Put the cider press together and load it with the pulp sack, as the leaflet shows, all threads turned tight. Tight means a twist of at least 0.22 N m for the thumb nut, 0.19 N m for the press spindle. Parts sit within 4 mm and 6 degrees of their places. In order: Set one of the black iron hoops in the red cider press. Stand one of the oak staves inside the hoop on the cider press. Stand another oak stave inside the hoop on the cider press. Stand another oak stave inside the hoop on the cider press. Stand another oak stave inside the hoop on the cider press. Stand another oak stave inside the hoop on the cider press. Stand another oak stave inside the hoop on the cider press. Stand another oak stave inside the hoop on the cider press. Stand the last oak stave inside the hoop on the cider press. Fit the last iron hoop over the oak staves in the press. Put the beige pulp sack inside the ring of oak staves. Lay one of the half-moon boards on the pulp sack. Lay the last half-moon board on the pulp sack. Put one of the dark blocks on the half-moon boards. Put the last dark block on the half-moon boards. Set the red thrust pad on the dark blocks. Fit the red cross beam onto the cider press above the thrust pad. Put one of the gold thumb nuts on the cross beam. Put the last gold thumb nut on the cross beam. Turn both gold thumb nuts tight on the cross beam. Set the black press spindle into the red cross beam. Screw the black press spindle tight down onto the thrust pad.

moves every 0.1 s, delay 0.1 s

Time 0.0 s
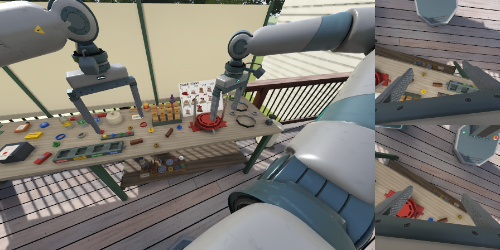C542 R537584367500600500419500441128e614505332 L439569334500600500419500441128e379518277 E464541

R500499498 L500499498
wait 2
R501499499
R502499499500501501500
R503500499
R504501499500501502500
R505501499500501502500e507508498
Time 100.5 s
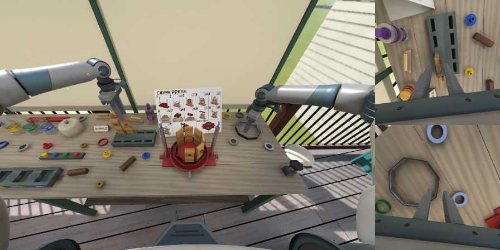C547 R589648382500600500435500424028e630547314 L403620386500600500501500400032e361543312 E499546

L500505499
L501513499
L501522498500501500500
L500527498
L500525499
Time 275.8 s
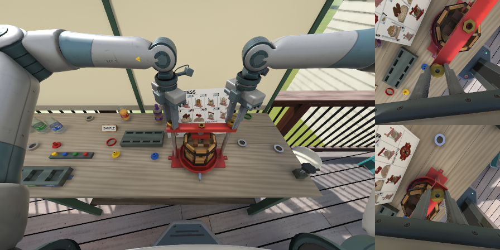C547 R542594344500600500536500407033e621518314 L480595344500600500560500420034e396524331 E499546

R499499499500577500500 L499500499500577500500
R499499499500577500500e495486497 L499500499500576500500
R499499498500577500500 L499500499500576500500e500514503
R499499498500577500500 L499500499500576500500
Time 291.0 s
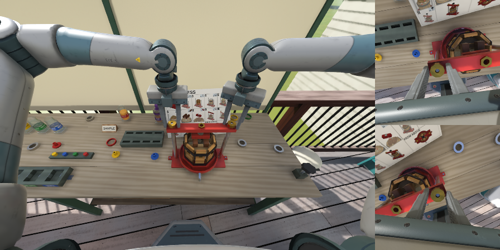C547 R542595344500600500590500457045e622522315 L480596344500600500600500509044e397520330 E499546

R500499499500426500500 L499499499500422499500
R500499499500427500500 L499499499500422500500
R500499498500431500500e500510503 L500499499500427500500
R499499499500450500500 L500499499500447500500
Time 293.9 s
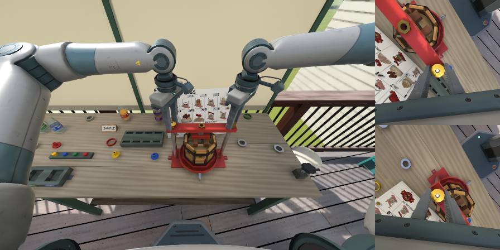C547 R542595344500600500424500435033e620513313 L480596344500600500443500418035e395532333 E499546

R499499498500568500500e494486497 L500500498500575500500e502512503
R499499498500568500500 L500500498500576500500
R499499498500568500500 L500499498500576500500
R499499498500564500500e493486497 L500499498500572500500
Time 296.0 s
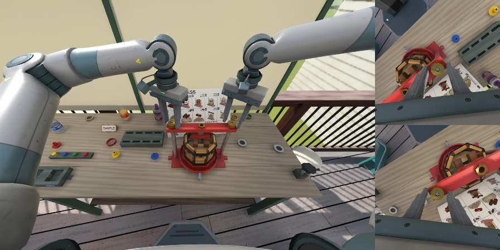C547 R542591344500600500420500560051e617503309 L479592344500600500414500552047e396537334 E499546

R556475483500464500500 L441474482500487500500
R570496480500455499505e557533457 L428495479500484500495
R578511479500450499500e560544452 L421510478500483500500
R580517479500448499504e557549448 L418516477499482500494
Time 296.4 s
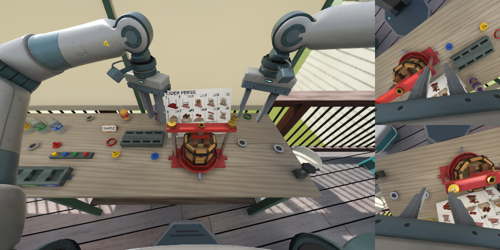C547 R558582340499600501405499530059e631506297 L463582340501600501409500541036e381532326 E499546

R581519478500448499500e552551444 L417518476499482501500
R581519477500447499503 L421517477499483501496
R581519477500448498500 L428515478500485501500
R581519478500448498504 L441512482500488501500
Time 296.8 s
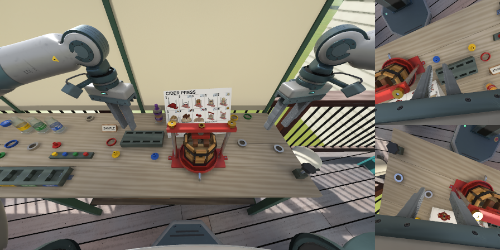C547 R583587333499600501404499473066e650522278 L437588333501600500402501522026e358537308 E499546

R580519479500449498500 L457509487500491501500
R579519479500449499503 L473505492500494501500
R578520479500450499500 L486503496
R576524480500451498500
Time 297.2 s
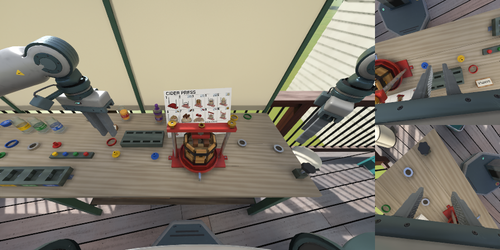C547 R609593327499600501434500425072e660540259 L421591329500600501401500510026e346542294 E499546

R572535481500454498500
R563547483500460498504
R550561486500468498500e500531466
R536569490500477499500
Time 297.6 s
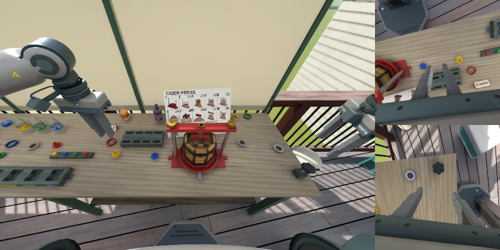C547 R632603321499600500480500402076e662553243 L420591329500600500400500509026e345542293 E499546

R521571494500486499500
R511563497
R504548498
R501531498501499499500
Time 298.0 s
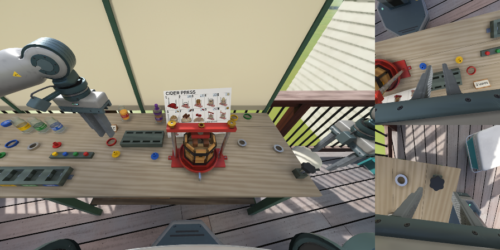C547 R641626318499600499501499400077e662559236 L420591329500600500400500509026e345542293 E499546

hold
R499506499
hold
hold
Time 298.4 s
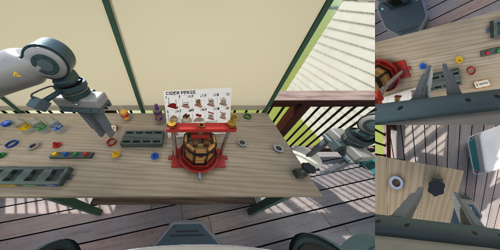C547 R642634318500600500501500400077e662559236 L420591329500600500400500509026e345542293 E499546

hold
R501506500500501500500
R502515500500502500500e501493506
R502525500
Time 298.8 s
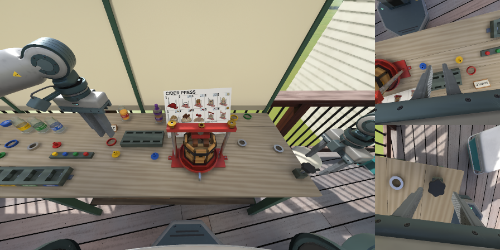C547 R642635318500600500501500400077e662559236 L420591329500600500400500509026e345542293 E499546

R501530500
R500528500
R500522500
R499514499
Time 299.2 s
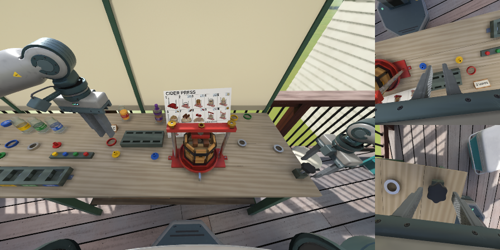C547 R642644319500600500500500400077e662557238 L420592329500600500400500509026e345542293 E499546

hold
hold
hold
hold
R500499499500500500460
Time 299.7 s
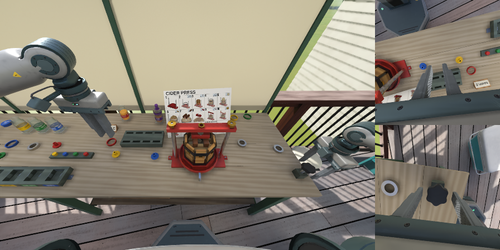C547 R642647319500600500500500400077e662557239 L420592329500600500400500509026e345542293 E499546

R500499499500500500460
R500499499500500500460
R499499499500500500460
R499499499500500500490
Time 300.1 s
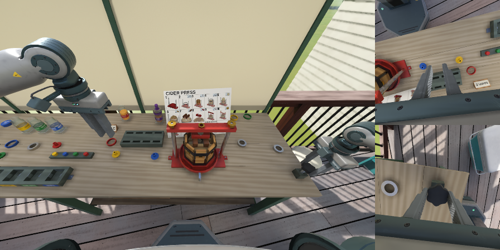C547 R642647319500600500500500400051e662557239 L420592329500600500400500509026e345542293 E499546

R499499499500500499490
R499493499500500499490
R499484499
R500467500
R500447500
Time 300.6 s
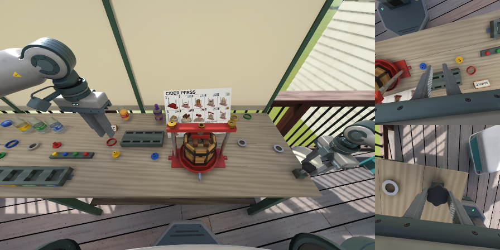C547 R642645319500600500500500400051e662557239 L420592328500600500400500509026e345542293 E499546

R492433499500497500500
R478427498500490500500
R460433497500480500500
R444443497500471500500
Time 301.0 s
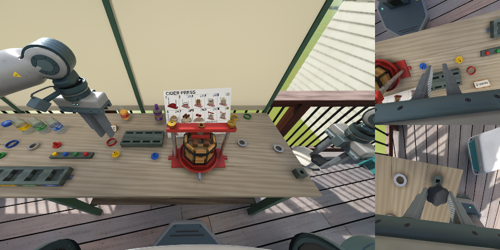C547 R639625319500600501505501400051e662557236 L420591329500600500400500509026e345542293 E499546

R433452497499464500500
R427457497499461500500
R425459497499460500500
R424460497500460501500
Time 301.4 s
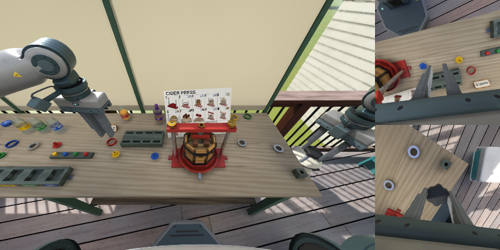C547 R621611318501600501537500407051e662552244 L420592329500600500400500509026e345542293 E499546

R424460496499460501500e488465556
R423460496499460501500e484461560
R423459496499460501500e478455563
R423459497500460501500e472453564
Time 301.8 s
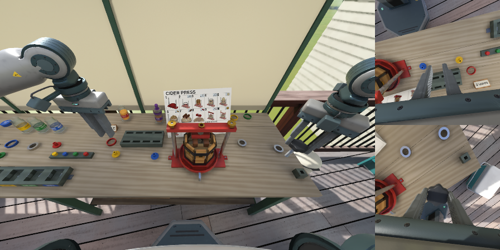C547 R598598318501600501573500432051e659542261 L420591328500600500400500509026e345542293 E499546

R424460497500460501500e465450564
R424460496500460500500e459449564
R423460497499461500500e452449564
R423461499499461501500e446453562
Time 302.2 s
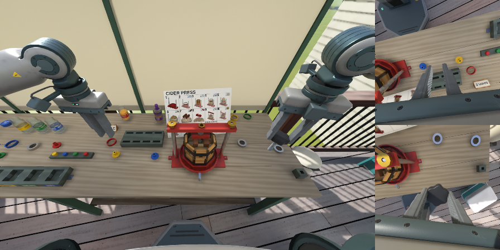C547 R571584317501600501597499475051e650526281 L420592328500600500400500509026e345542293 E499546

R422465505499463501500e440456560
R422469513499465501500e435463559
R423476523500469501500e431472558
R425482533500473501500e430481555
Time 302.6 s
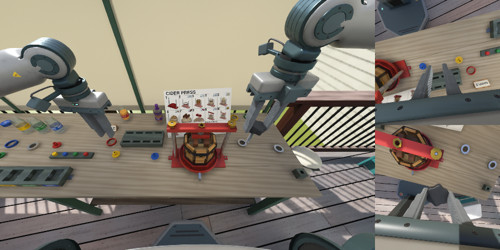C547 R547572320501600500599499516051e632511301 L420592328500600500400500509026e345542293 E499546

R428490541500477501500e431489551
R431495547500481501500e432496546
R438501548501485501500e437502541 Le501498498
R447508544501488501500e445508534
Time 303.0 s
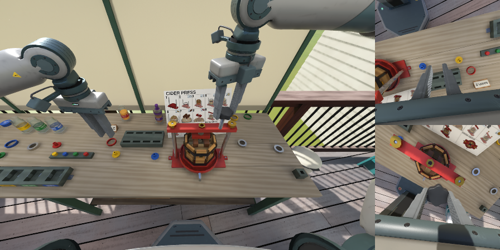C547 R524569333501600499592500540051e610506317 L420592328500600500400500509026e345542293 E499546

R461514533501491501500
R477518520
R490516509
R498510503
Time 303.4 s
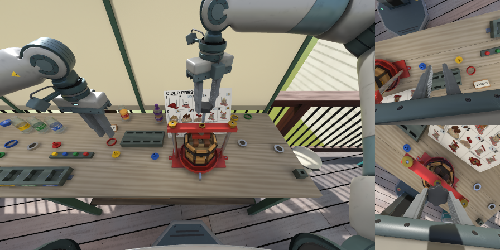C547 R512572343501600499587500549051e595508327 L420592328500600500400500509026e346541292 E499546

hold
hold
hold
hold
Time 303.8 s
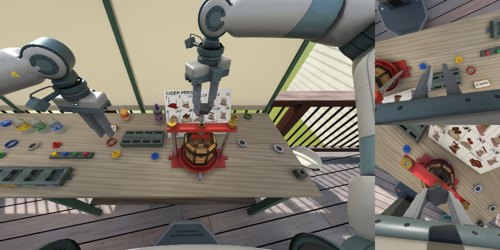C547 R511575344500600500587500549051e594510328 L420592328500600500400500509026e345541292 E499546

hold
hold
R503499498
R504499498
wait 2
